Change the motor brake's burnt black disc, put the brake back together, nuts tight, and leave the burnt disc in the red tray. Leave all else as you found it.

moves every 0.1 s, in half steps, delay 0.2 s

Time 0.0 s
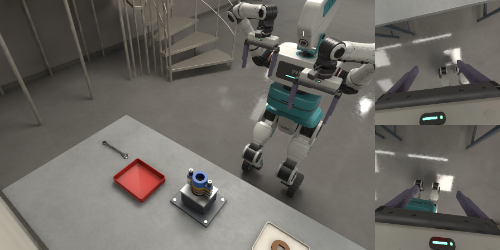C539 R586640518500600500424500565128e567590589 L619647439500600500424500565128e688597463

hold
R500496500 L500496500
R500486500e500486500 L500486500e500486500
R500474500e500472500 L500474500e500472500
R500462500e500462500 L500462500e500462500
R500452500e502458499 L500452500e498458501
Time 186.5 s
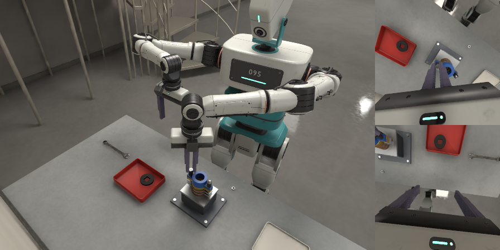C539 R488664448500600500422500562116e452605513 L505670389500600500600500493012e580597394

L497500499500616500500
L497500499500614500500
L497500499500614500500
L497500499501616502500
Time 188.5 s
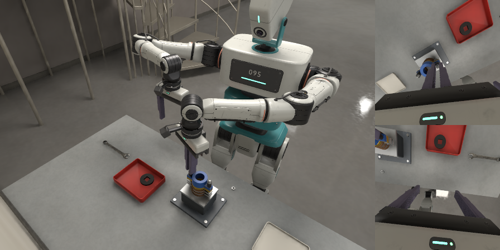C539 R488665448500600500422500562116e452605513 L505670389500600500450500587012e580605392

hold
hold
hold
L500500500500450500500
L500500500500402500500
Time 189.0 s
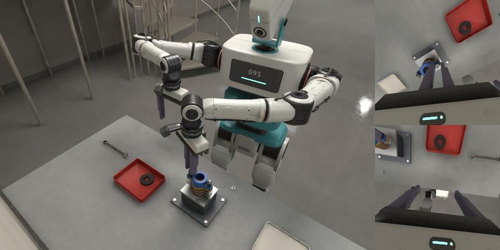C539 R488665448500600500422500562116e452605513 L505670389500600500451500587021e580605392

L500500500500386500500
L500500500500386500500
L499500498500384500500
L500500500500384500500
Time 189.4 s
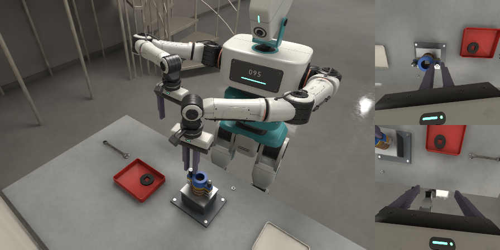C539 R488665448500600500422500562116e452605513 L505670389500600500407500537021e580605392

L500500500500384500500
L500500500500384500500e503488501
L500500500501384502500
L500500500501384502500
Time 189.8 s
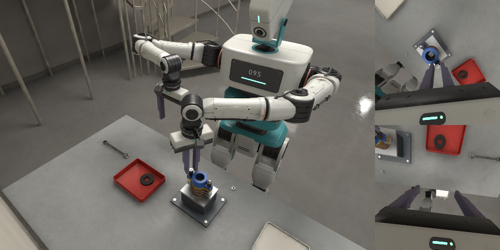C539 R488665448500600500422500562116e452605513 L505670389500600500412500452021e580604392

L500500500500384500500
L498500501500384500500
L498500501500384500500
L500500500500386500500
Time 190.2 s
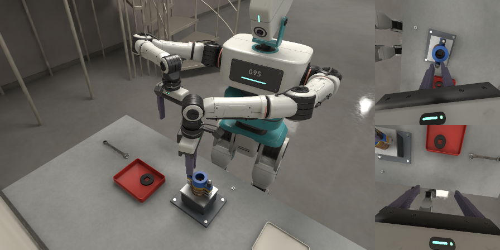C539 R488665448500600500422500562116e452605513 L505670389500600500481500402021e581602392

L500500500500386500500
L500500500500384500500
L500500500500384500500
L500500500500384500500e500484506
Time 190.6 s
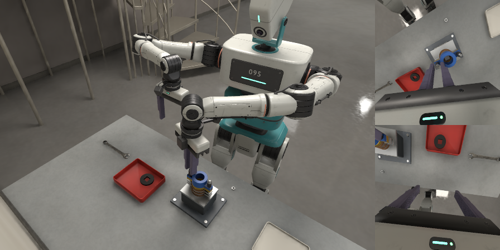C539 R488665448500600500422500562116e452605513 L505670389500600500562500422021e580600393

L502500499500384500500
L500498500500384500500
L500500500500384500500
L500500500500384500500
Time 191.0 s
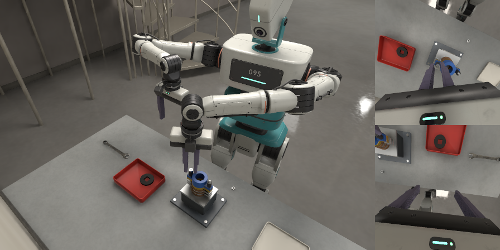C539 R488665448500600500422500562116e452605513 L505670389500600500600500498021e580597394

L500500500500384500500
L500500500500392500479
L500500500500434500500
L500500500500476500500
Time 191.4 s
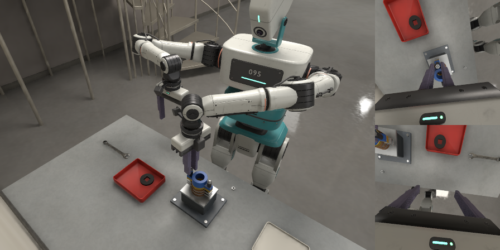C539 R488665448500600500422500562116e452605513 L505670389500600500566500575021e580595395

hold
hold
hold
hold
hold
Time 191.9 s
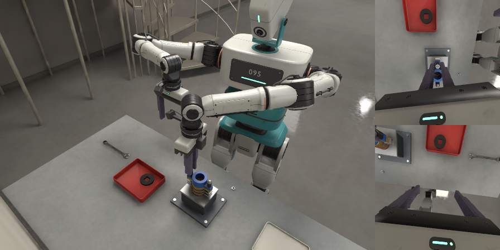C539 R488665448500600500422500562116e452605513 L505670389500600499550500587021e580595396

hold
hold
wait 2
L500500500500548500500
L500500500500598500500
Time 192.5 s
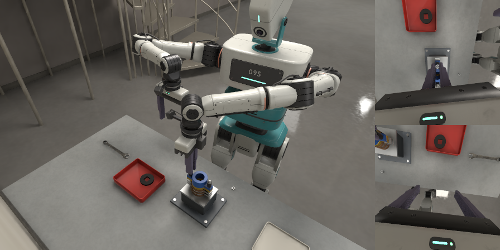C539 R488665448500600500422500562116e452605513 L505670389500600500550500586012e580595396

L500500500500616500500
L500500500500616500500
L500500500500614500500
L500500500500614500500
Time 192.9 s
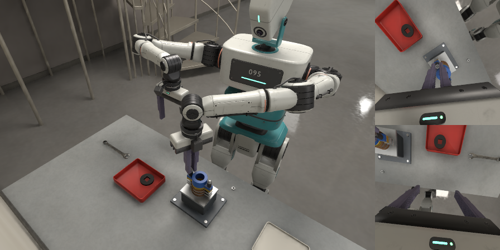C539 R488665448500600500422500562116e452605513 L505670389500600500594500535012e580596395

L499500498500616500500
L499500498500616500500
L499500498500616500500
L498500501500616500500
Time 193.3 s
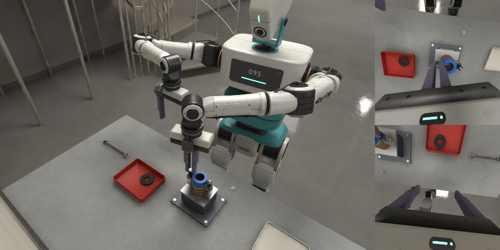C539 R488664448500600500422500562116e452605513 L505670389500600500587500451012e581599394

L498500501500616500500
L498500501500616500500
L498500501500616500500
L498500501500616500500
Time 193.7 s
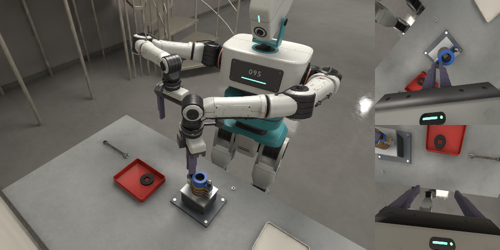C539 R488664448500600500422500562116e452605513 L506670389500600500518500402012e581601393

L498500501500616500500
L498500501500616500500
L498500501502616499500
L498500501502616499500
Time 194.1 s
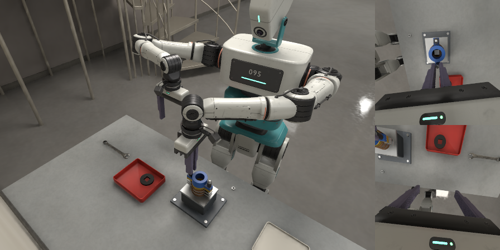C539 R488664448500600500422500562116e452605513 L506670389500600500436500423012e581603392

L498500501500616500500
L499500503500616500500
L499500503500616500500
L501500502500616500500
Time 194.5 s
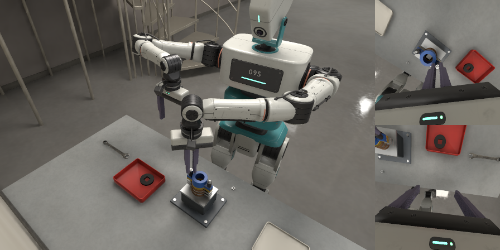C539 R488665448500600500422500562116e452605513 L505670389500600500400500499012e580604392

L501500502500616500500
L501500502502608499510
L500500500502568499509
L500500500500524500500
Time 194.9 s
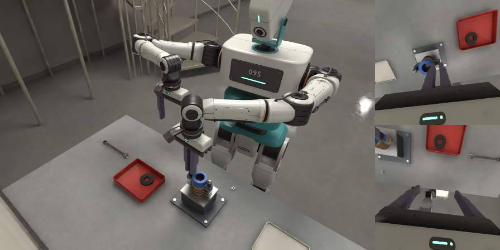C539 R488665448500600500422500562116e452605513 L505670389500600500435500576012e580606392

hold
hold
L500500500
hold
hold
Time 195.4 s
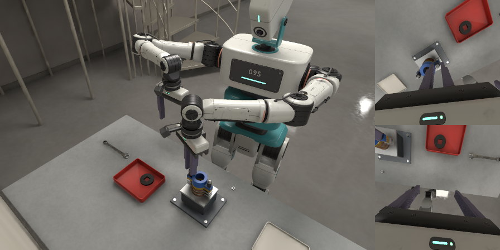C539 R488665448500600500422500562116e452605513 L505670389500600500451500587021e580606392

L500500500500452500500e501490502
L500500500500404500500
L500498500500386500500
L500500500500384500500
L500500500500384500500
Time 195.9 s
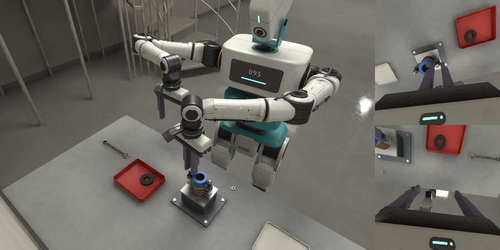C539 R488665448500600500422500562116e452605513 L505670389500600500424500565021e580605392

L500500500500384500500
L500500500501384502500
L500500500501384502500
L500500500500384500500
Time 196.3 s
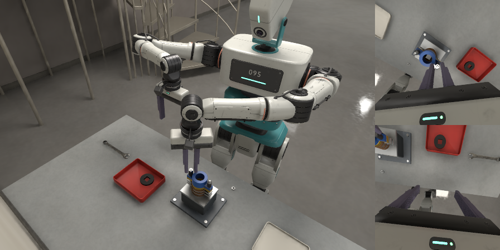C539 R488665448500600500422500562116e452605513 L505670389500600500401500483021e580604393

L500500500500384500500
L500500500500384500500
L500500500500384500500
L498500501500384500500
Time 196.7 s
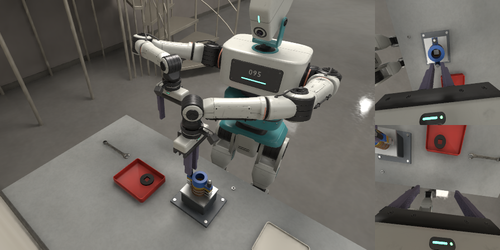C539 R488665448500600500422500562116e452605513 L505670389500600500450500414021e581602392

L500500500500384500500
L500500500500384500500e501484504
L500500500500384500500
L500498500500386500500
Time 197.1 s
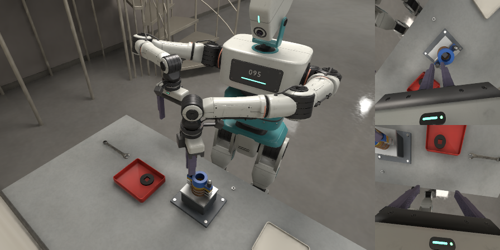C539 R488665448500600500422500562116e452605513 L505670389500600500534500406021e580601393

L502500499500386500500
L500500500500384500500
L499500498500384500500
L500500500500384500500
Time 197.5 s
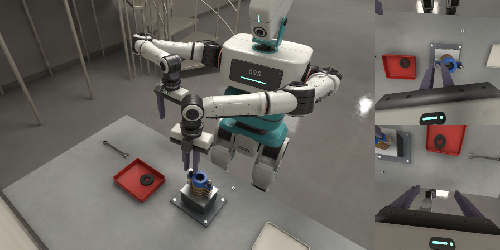C539 R488665448500600500422500562116e452605513 L505670389500600500594500465021e580598394

L500500500500384500500
L501500502500384500500
L500500500500392500479
L500500500500434500500
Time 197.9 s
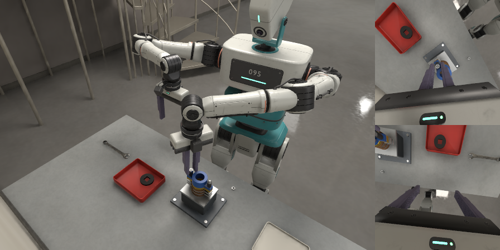C539 R488665448500600500422500562116e452605513 L505670389500600500587500550021e580596395

L500500500499476498500
hold
hold
hold
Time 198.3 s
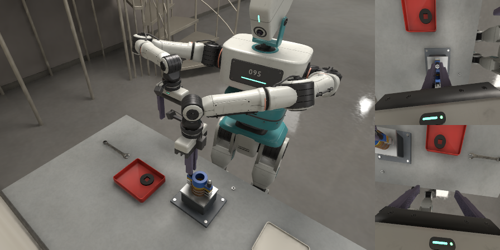C539 R488665448500600500422500562116e452605513 L505670389500600499550500586012e580595396

L500500500501546502500
L500500500501592502500
L500500500500610500500
L500500500500610500500
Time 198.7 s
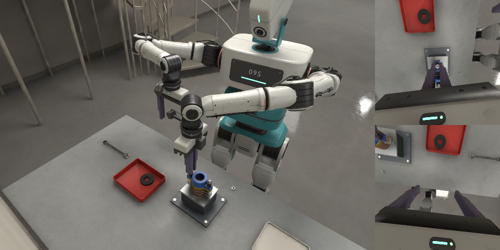C539 R488665448500600500422500562116e452605513 L505670389500600499562500579012e580595395

L500500500500610500500
L500500500500610500500
L500500500500610500500
L500500500500610500500
